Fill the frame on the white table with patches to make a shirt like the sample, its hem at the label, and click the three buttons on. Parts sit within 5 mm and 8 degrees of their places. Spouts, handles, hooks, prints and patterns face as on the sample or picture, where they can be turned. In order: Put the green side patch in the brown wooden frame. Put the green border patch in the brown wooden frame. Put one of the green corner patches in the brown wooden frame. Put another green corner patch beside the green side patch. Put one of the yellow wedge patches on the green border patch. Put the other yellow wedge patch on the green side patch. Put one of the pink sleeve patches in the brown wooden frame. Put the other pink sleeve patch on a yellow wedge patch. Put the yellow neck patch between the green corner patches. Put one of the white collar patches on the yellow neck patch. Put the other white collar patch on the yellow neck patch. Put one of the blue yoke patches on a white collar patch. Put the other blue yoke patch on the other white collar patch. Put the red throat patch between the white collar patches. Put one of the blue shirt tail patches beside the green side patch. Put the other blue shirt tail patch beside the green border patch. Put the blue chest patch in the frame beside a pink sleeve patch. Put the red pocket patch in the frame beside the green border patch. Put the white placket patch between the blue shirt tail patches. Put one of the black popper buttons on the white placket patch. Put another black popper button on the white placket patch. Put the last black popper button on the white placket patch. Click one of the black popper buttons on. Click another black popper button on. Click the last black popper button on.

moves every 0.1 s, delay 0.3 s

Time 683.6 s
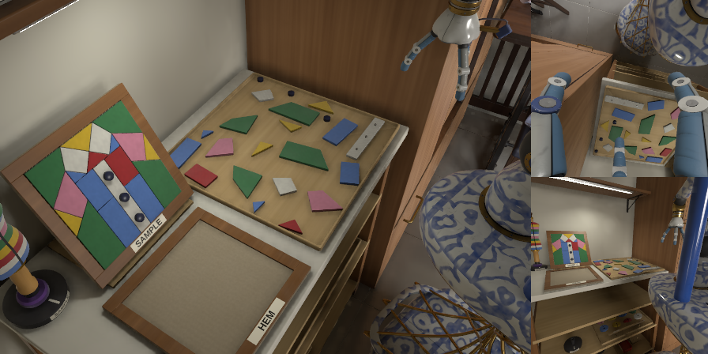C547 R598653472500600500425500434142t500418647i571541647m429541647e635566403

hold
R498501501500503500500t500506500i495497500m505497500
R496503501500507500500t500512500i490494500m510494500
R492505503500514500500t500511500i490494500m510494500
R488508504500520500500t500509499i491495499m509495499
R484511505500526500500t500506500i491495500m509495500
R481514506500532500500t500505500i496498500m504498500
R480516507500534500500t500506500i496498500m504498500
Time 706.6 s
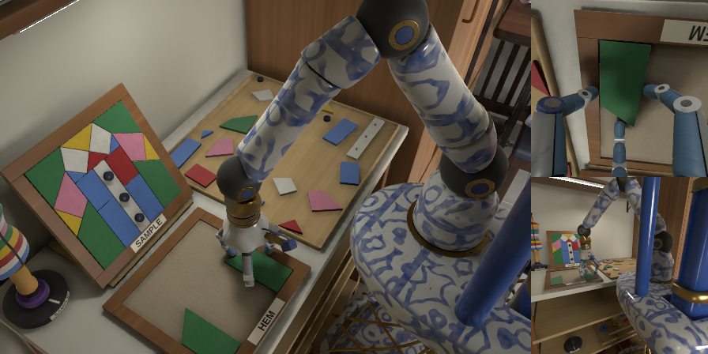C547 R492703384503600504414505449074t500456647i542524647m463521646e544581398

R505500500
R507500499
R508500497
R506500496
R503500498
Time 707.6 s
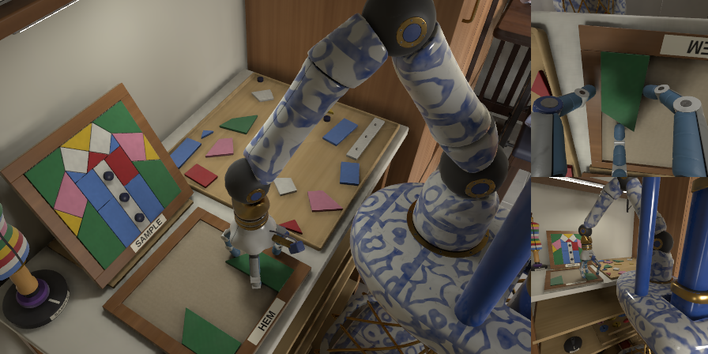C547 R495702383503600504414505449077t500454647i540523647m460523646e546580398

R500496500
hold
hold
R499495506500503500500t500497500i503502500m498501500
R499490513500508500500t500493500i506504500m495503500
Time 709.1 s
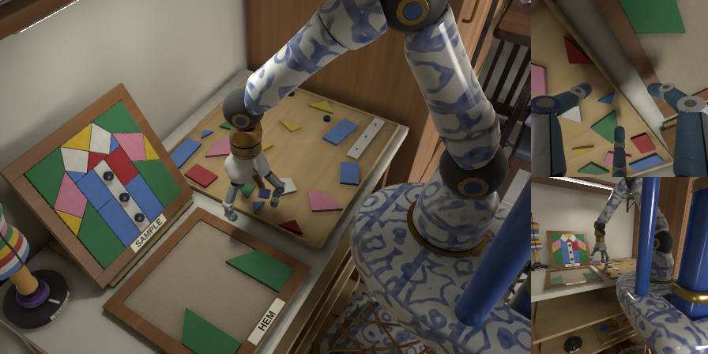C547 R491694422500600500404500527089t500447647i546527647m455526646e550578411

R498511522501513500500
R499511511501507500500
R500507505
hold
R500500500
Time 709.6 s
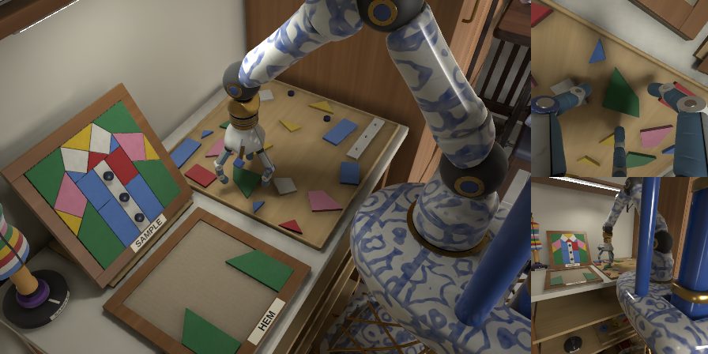C547 R489699441500600500421500561089t500447647i546527647m455526646e545583417

R500500499500500500500
R500500500
hold
R500503500t500506500i495497500m505497500
R500509499t500511500i490494500m510494500
R500511499t500512500i490494500m511494500
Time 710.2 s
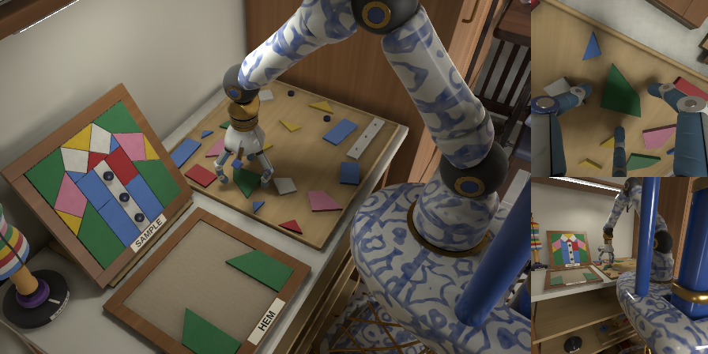C547 R489701442500600500422500563089t500447647i546527647m455526646e545583417

R500508499t500512500i490494500m510494500
R500504500t500512500i490494500m510494500
Rt500502500i497498500m503498500
Rt500506498i491495498m508496498
Rt500506498i490494497m509495497
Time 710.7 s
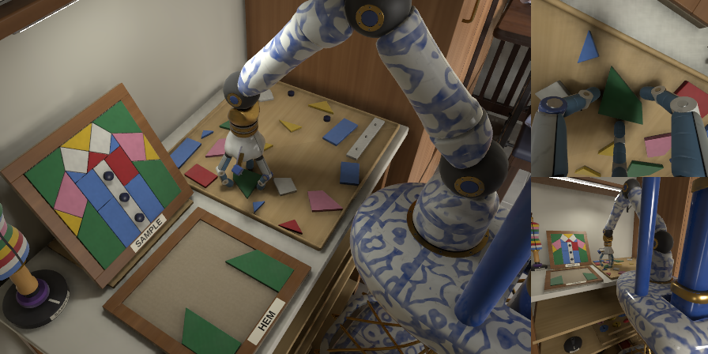C547 R489705442500600500422500563059t500464647i534519647m468519646e543585418

Rm509495498
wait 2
R500492500
R499484498500498500500
R495480491500491501500
R491479483501483500500
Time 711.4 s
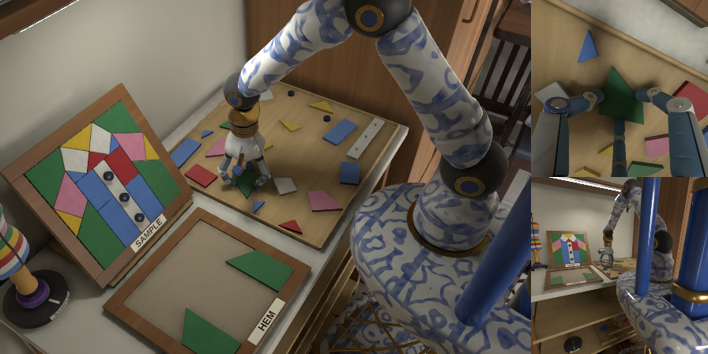C547 R489704442500600500422500563052t500467646i530517646m471516646e544585418

R486484475502475500500
R482492468502468500500
R480497466502465499500
R480498466502464499500
R480500466502464499500
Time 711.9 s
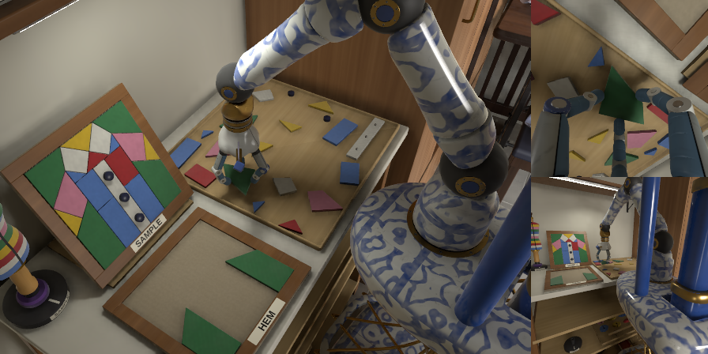C547 R484695433499600502407498536052t500467646i530517646m471516646e546582413

R480500466502465499500
R481502467502467499500
R482504469502469499500
R485506474502473499500
R488508479502478499500
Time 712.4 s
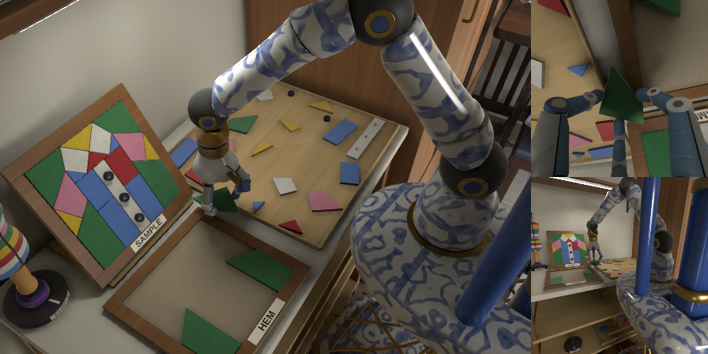C547 R473695414499600505405500469052t500467646i530517646m471516646e540585409

R492509485501485500500
R495510490500491500500
R497506496500496500500
hold
hold
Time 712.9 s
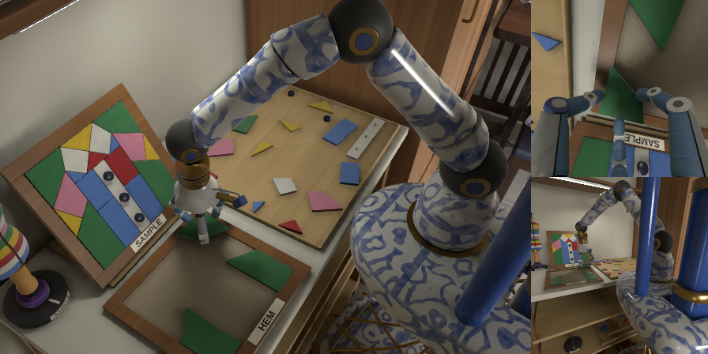C547 R466699402498600508426504433052t500467646i530517646m471516646e534590407

R501499500
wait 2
R500504500500499500500
R501508500
R501507500i491497498m508497498
R500504500
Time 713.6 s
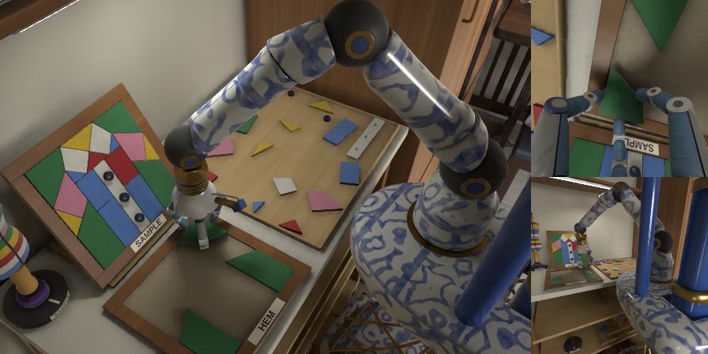C547 R466700401498600508428504431052t500467646i530517646m471516646e533591407

hold
hold
hold
Rt500502500i496498499m504499499
Rt500499500i500499500m501500500
